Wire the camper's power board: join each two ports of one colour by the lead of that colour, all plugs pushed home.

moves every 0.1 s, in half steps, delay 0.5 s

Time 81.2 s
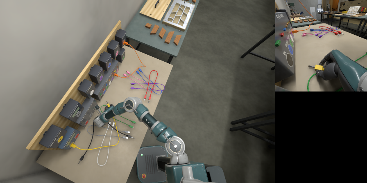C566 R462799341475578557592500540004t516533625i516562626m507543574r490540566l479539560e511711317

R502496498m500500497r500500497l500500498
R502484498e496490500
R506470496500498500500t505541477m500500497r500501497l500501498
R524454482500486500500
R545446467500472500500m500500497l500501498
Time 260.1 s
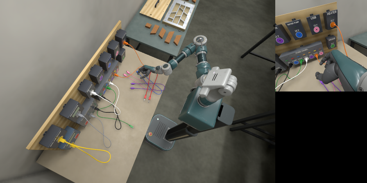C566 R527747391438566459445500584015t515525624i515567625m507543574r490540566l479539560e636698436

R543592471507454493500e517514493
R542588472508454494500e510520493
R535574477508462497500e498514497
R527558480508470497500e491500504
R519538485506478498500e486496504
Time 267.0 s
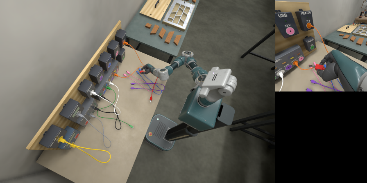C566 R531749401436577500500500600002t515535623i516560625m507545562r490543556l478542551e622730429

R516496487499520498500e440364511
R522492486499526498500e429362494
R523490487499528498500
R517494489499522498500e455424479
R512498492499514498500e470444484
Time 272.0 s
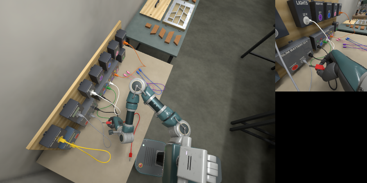C566 R468761298437577503506500600002t515535623i516560625m507545562r490543556l478542551e518687339

R444530491498520500500
R460518506498508500500
R477508508
R490502502
Rt507537480
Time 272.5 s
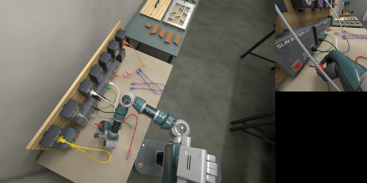C566 R451779295440578518529500596002t515535623i516560625m507545562r490543556l478542551e502703320

hold
R501498498
hold
hold
hold
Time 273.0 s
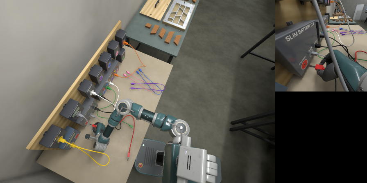C566 R439786295443578526541500591002t515535623i516560625m507545562r490543556l478542551e499708313

R502498500
hold
hold
R501498498
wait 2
R494498500503502505500
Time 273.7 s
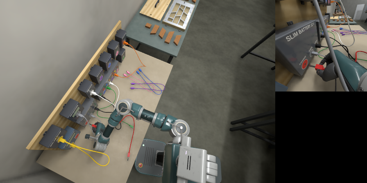C566 R439786295443578526541500591002t516535623i516560625m507545562r490543556l478542551e499708313

R487500499505506511500
R487500499504504509500
R490500502503502505500
R491498504
R492498502
R490498502
R488498503
R488498503
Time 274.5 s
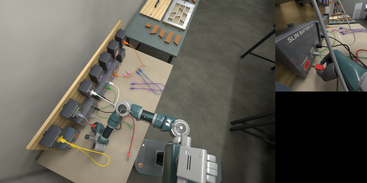C566 R437786295439574529543500590002t516535623i516560625m507545562r490543556l478542551e498709311

R488498503
R490498502
R488498503
R489498505
R489498505
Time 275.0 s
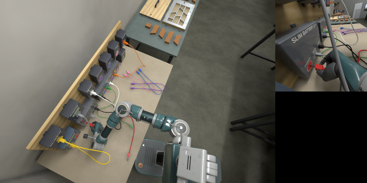C566 R433786297439573530543500590002t516535624i516560625m507545562r490543556l478542551e498710310

R488498503
hold
hold
R498496500500500502500t506540477i509460476
R498498499504500509500t506542475i509459474
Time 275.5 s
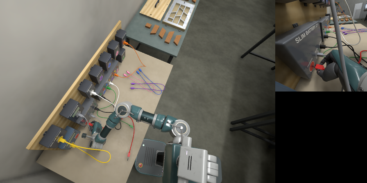C566 R431786297439574530544500590002t515536623i516560625m507545562r490543556l478542551e498710309

R498500499508500516500t506542474i509458473
R500502498509500520500t507543474i510456472
R500502500509500520500
R500502500509498520500
R500502500512498522500
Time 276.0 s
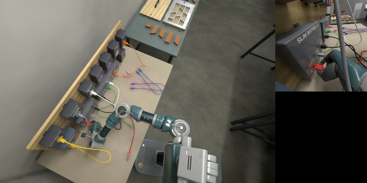C566 R430786298439573530544500590002t516536623i516561625m507545562r490543556l478542551e498710309

R498502499512500522500
R496502501509500520500
R492500502505500513500
R488498503
R483498504
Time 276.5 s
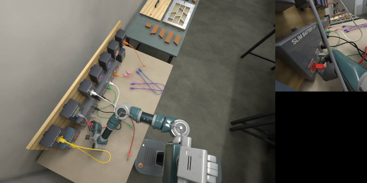C566 R430786298429562534544500590001t514538623i515563625m507545562r490543556l478542551e498713307

R479498507
R475496508
R471496509
R469496510
R468496510500500502500
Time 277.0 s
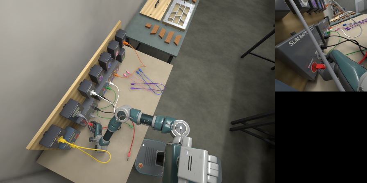C566 R430787297422549538543500590000t513540622i515564625m507545562r490543556l478542551e497716304

R469498510
R477496506
Rt509536477i511450471
hold
hold
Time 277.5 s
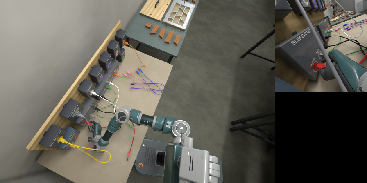C566 R428786298422549538544500590000t512542622i515566625m507545562r490543556l478542551e497716303

R493496498t510535478i511451472
R506496490t508528485i509456479m500500502r500499501l500499501
R505496488t505507497i504476493m499499506r500497506l501499504
R505492488t503488502i501496499m499497508r500498506l501498507
R509482485t502484503i500501500m500499509r500498508l501499504
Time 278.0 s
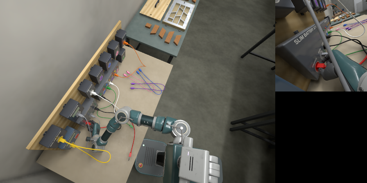C566 R426786298423550539545500590000t511543621i515567625m507545562r490544556l478542551e497716302

R517468485500496500500t502483502i500501499r500499506l500499503
R541454490496492493500t500491501l500500503
R565446498494484483500t500498500m500501502l500500504
R586452514491474473500l500500502
R600462520489466464500
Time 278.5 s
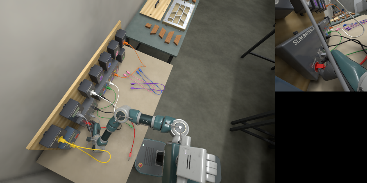C566 R427786298422550539544499590001t514539622i515567626m506543568r490541560l479540555e497716303

R606460519491460463500
R606450511497456470500l501500500
R596438505499452480500
R579430503501446487500
R551432506502438491500e626466590
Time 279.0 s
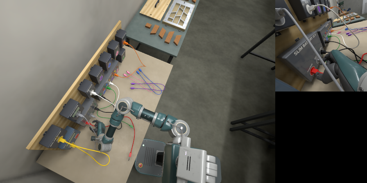C566 R439775296425560527533499595016t515525624i515568625m507544574r490540566l478539560e501703317

R527442508501434496500e654504597
R512460507501432498500e661538583
R511484501503430497500e651552561
R515516494503430497500e630552540
R521542486506432499500e598548523
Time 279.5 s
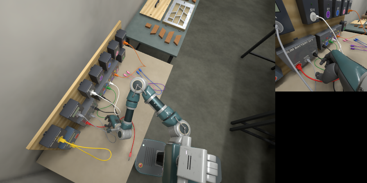C566 R465761299437577494490499599016t515525624i515568625m507544574r490540566l479539560e522684342

R537564476506434499500
R554576468505438497500
R568578460505446497500
R576576456503454497500
R566562461502464500500
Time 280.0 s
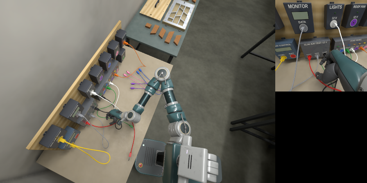C566 R470753299453580463437500578016t515525624i515568625m507544574r490540566l479539560e559692360

R552544468502474500500e534540498
R547540474502478500500e530534497
R549542473502478500500e523528494
R547540472502478500500e518522498
R541534473502480500500e512516499
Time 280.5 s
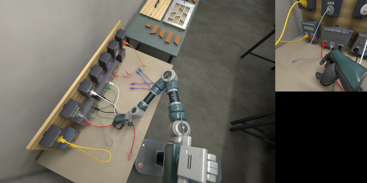C566 R485771291481583448405499532016t515525624i515568625m507544574r490540566l479539560e571699361

R531524482502486500500e510512498
R518514489502492500500
hold
hold
hold
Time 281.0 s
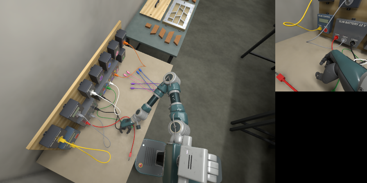C566 R500784282495584446400499506016t515525624i515568625m507544574r490540566l479539560e578708361

hold
B498507496
B494521488
B490536479
B488548472
B487554468
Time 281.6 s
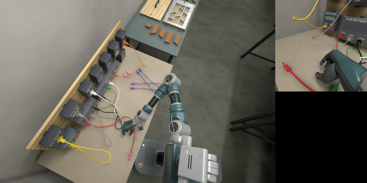C566 R504788280499585447400499499016t515525624i515568625m507544574r490540566l479539560e578710360

B486555468
B487549472
B490538477
B494524485
B498509494
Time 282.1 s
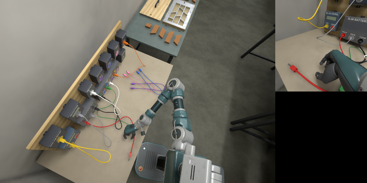C566 R508788270497585447400499505016t515525624i515568625m507544574r490540566l479539560e586711347

hold
hold
hold
R501498491500500500500
hold
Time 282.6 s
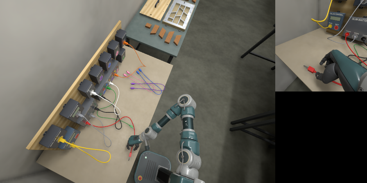C566 R513788252491585448401499514016t515525624i515568625m507544574r490540566l479539560e599710321

hold
hold
hold
R500506489
R497514477500498500500
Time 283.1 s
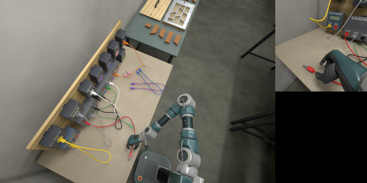C566 R513788253491585447401499514016t515525624i515568625m507544574r490540566l479539560e599710321

R497526467
R496536460497498499500
R498540464
R496534476
R500526485
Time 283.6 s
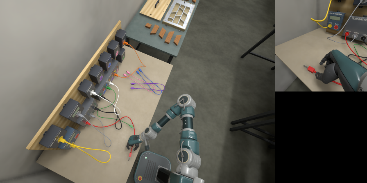C566 R513788252491584447401499515016t515525624i515568625m507544574r490540566l479539560e599711321

R499516492
R500506496
hold
hold
hold
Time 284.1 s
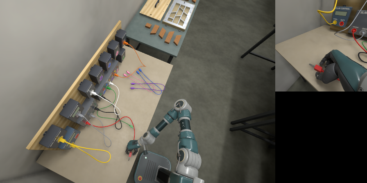C566 R512797244493584446401500513016t515525624i515568625m507544574r490540566l479539560e598726317

R501498497e507504497
Rt499500500e507504497
hold
hold
Rt500505500i500496500
R501498497
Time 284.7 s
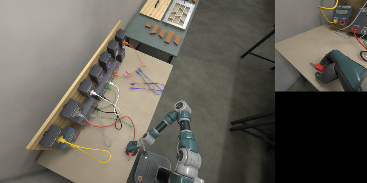C566 R512799243493584446401500513015t516526624i515568625m507544574r490540566l479539560e598728316

Rt500505500
Rt500504500i500496500e506500498
Rt500504500
Rt500504500i501496500
Rt499500500i500499500
Rt501515495i502485495m500500498r500501499l500500498
